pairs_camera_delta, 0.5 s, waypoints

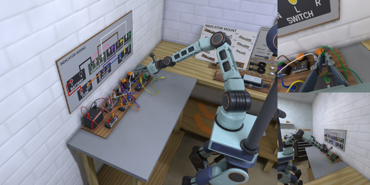R -6 -154 1669, -76 18 63, 45 -56 70, 11. Base. Camera 1009, 0 -77 -63

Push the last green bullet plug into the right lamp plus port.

position x=-4 y=-3 z=+0 rotation rx=-3.3 ry=+3.3 rz=-4.0 grip=-11 | base forward=+0 left=+0 turn_left=+0.0
